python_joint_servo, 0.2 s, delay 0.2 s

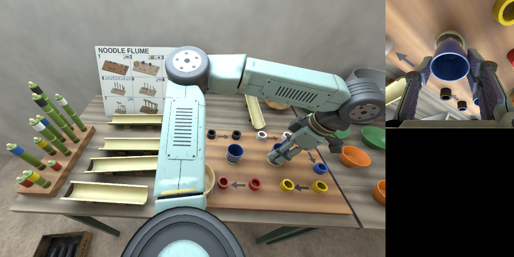R joints 2 110 86 113 75 99 21, 486 -344 78, 17 18 -97, -70 71 1, 53. Torso joints 591. Base. Head -8 48. Camera 234 -11 518, 66 -9 -74, -14 -99 0
arm.servo_j([0.034, 1.914, 1.509, 1.968, 1.316, 1.733, 0.365])
arm.gripper.move(0.053)
torso.move(0.591)
base.move(0.000, 0.000, 0.000)
head.move(-0.140, 0.839)

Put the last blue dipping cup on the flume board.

arm.servo_j([0.040, 1.899, 1.536, 1.973, 1.338, 1.718, 0.359])
arm.gripper.move(0.047)
